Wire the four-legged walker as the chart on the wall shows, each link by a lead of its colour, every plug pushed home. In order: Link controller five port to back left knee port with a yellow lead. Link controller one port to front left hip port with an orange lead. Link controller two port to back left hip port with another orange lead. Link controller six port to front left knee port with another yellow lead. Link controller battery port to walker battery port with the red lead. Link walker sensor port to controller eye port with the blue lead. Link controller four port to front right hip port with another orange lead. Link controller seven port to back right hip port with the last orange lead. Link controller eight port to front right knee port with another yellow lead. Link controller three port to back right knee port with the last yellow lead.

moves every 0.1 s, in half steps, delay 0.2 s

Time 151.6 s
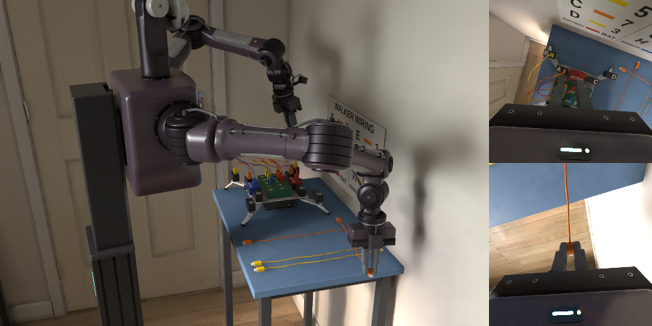C523 R574685506501599489600499500012e537580460 L543633645524596512545500411019e457550658

R407490516512526500500
R411490524514526500500
R413490534516524497500
R416490541518524497500
R417490545518524497500
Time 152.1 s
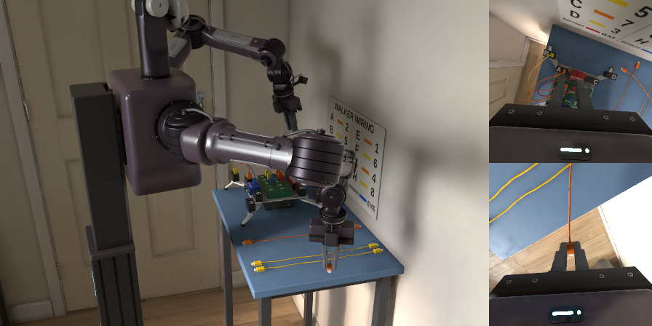C523 R549682512501600500597499476012e530582448 L543634645524596512545500411019e457550658

R417490545517524495500e492504489 Le506502497
R428490539515522493500e498502498
R444490530511516496500
R465494520508510499500
R485498509504504499500
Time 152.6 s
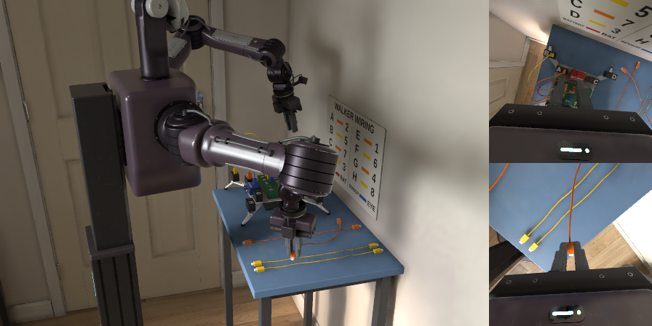C523 R530680523507599514590499456012e527584445 L543634645524596512545500411019e457550657

hold
R498498498
hold
hold
L496498501
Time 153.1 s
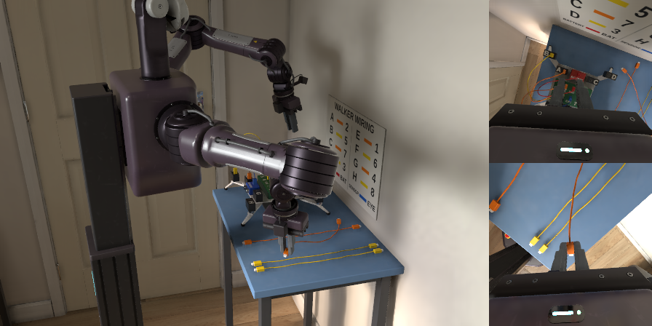C523 R528680524508598515589500454012e527584445 L543634645524596512545500411019e457550657

R498500502 L494498503
R499500504 L494500503
hold
hold
hold
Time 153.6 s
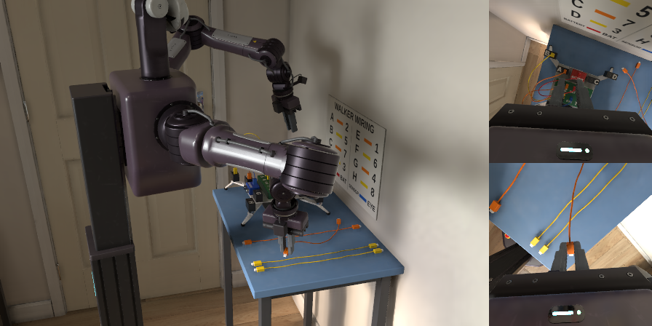C523 R528680525508599515589500455012e528584446 L543634646524596512545500411019e456550658

R492500501500498500500 L509510480501500496500
R482500503498496500500 L521524460505500491500
R474500505496494501500 L537536443506502489500
R470498505496492503500 L544544429508502486503
R468500506496490503500 L545550423509502484500
R467500506494490503500 L547548423509502482500e568516460
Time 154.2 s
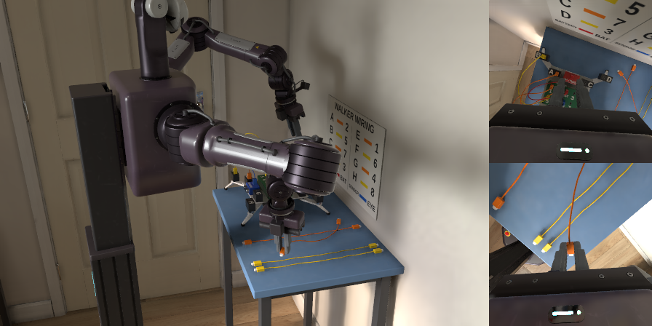C523 R524680526507599514591500458012e531584449 L549640636531594515545500411019e465552654

R467498508494490501500 L545546423507502483500e571520453
R467498508494492501500 L546548425507500483500e568526449
R467500506494492503500 L546548425507500483500
R469500508496492503500 L546548427507502484500
R473498507496492501500 L544548425509502482500
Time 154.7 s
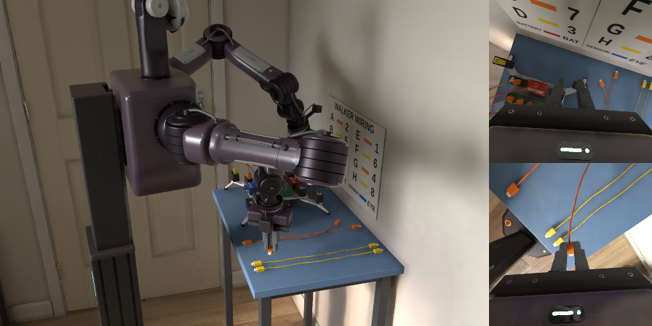C523 R515680528504600509594500466012e536585458 L562654614545587522544500410022e484559640

R480498503 L542552428509498482503
R488498502500498500500 L534558439511490480500
L522560451512484478500
L510556464514478477500
L502552477514474477500e525592424
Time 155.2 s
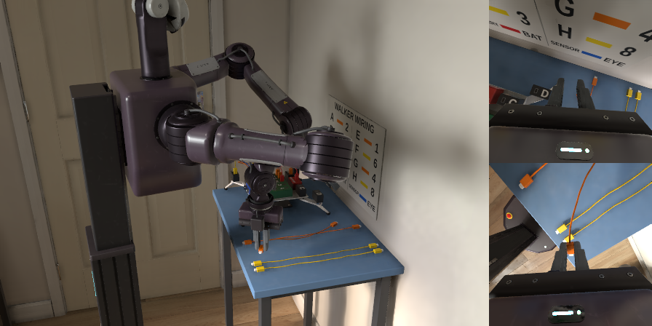C523 R510680529502600507596500471012e538585462 L574670595558575532548500412024e500574619

L496550487515474479500e512606441
L492548491515474481500e500610441
L493540495512478486500e493590446
L493528495508486490500e489564459
L494512499505492495500e492536477
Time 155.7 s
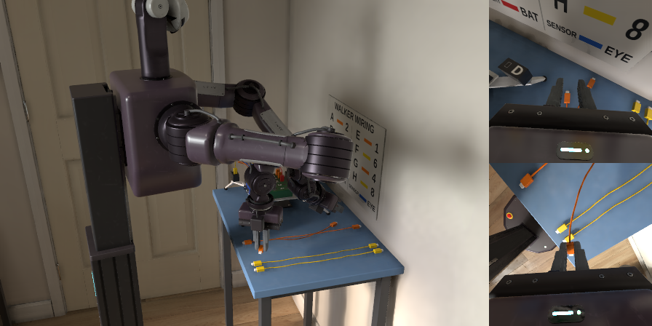C523 R511680529502600507596500471012e538585462 L574685589560558554567500426025e502600601

hold
hold
hold
hold
hold
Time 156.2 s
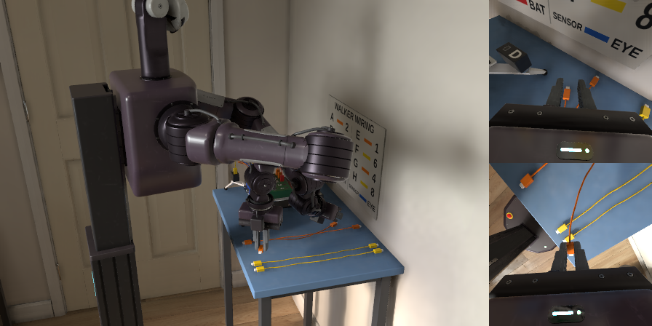C523 R510680529502600507596500471012e538585462 L574687588559555559571500430025e501605599

R498498502
hold
R496500503
hold
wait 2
L494504499502504500494
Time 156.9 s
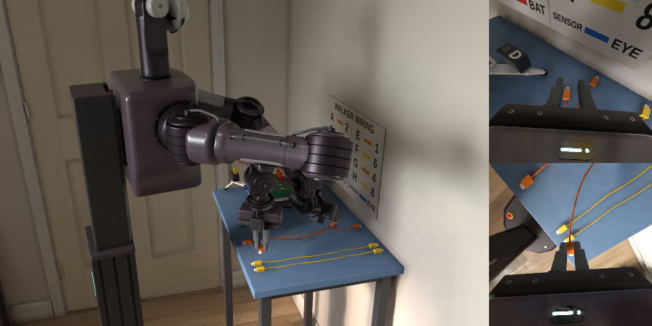C523 R510680529502600507596500471012e538585463 L574687588559555559571500430025e501605599

L487508496502508498500e497510515
L485516497500510498500e494516525
L486522498500510500500e492518524
L490524500e492520512
L496522499e494518503
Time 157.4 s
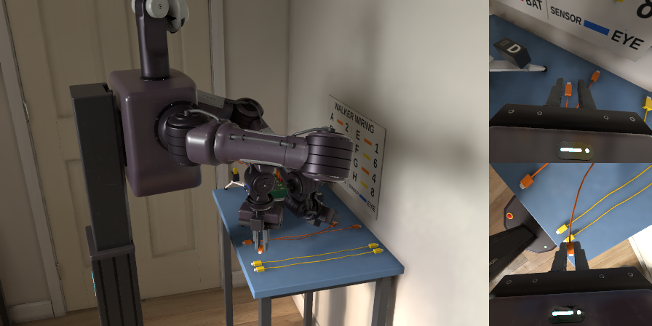C523 R510680529502600508596500471012e538585462 L572691588563554556566500425025e500608603

R498498500 L498516500e494516503
L496510501e496510503
Le498504500
hold
hold
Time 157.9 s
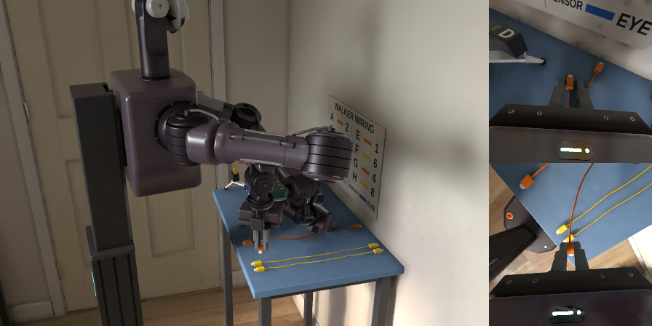C523 R511680529502600508596500471012e538585462 L571695587563554555565500424019e499611604

L498498500500500500481
hold
hold
hold
hold
hold
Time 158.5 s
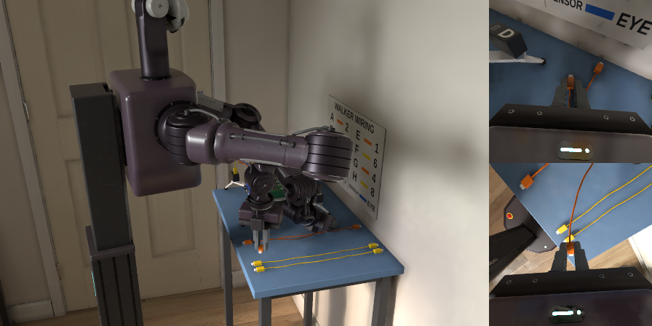C523 R511680529502600507596500471012e538585463 L572695587563554555565500424012e499611604

L496496503
L492484501
L487470498
L478454500496500503500
L470440503493498507500
L466436512486498515500e507448541
L459440521479496522500e512410545
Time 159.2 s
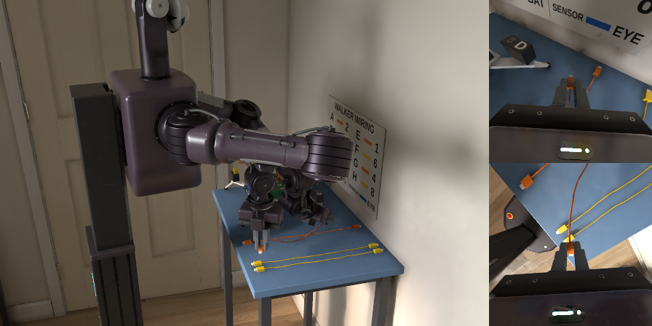C523 R511680529502600508596500471012e538585462 L567686587562557554565500424012e499608610

L456444528478496526500e503404552
L456448528477496529500e490416561
L456450528475494529500e480422558
L456448526475496529500e474420557
L456448524474498527500e467422555
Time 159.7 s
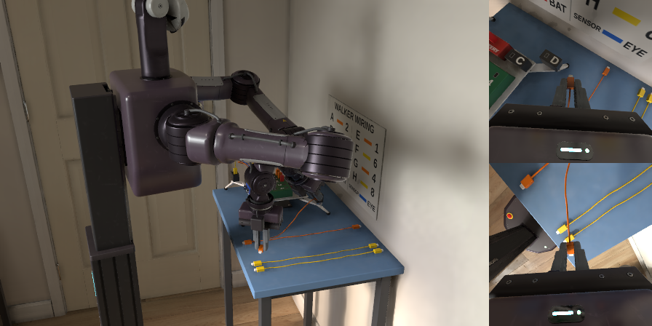C523 R511680529502600507596500471012e538585462 L557671594544580541568500427012e498585626

R499496504500498500500 L456448526474496527500e462432551
R504488524500492500500 L458450526474492527500e461436543
R512480547500486500500 L462454525474488525500e460438536
R518470570500480498500e522474567 L468458526476484523500e464452527
R522462588502474498500e519470576 L474462525477478520500e471466521
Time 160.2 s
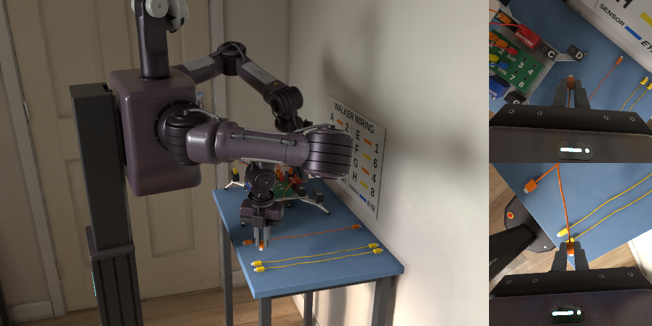C523 R512678534502600508597500476012e540583467 L546657601521595522572500431012e488565639

R519456596506474499500e512472567 L478468522480474516500e476470514
R513454595512476500500 L483474519482472511500e479474510
R502452593518482499500 L487478517483468509500e483476505
R496450592522486500500 L490480514485468509500e487486506
R490450593524488500500 L491484516487468506500e488500512
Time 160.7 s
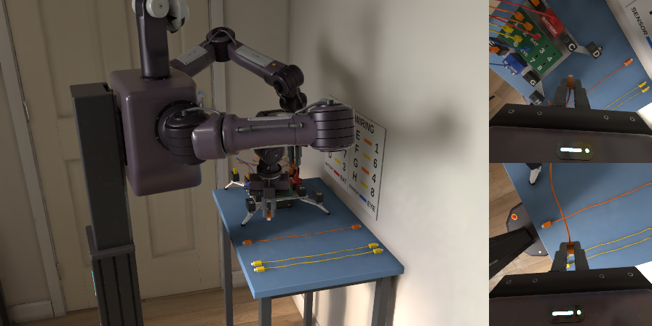C523 R517666560500599516600500498012e544576484 L541649607504600506588499452012e480556644

R490450591527490501500 L493488517487468506500
R488450592527490501500 L493494517485468505500
R488452592527490501500 L493502516482468503500
R488452592527490503500e500502524 L493510516480470503500
R488454592527490503500e500504524 L493516517480472503500
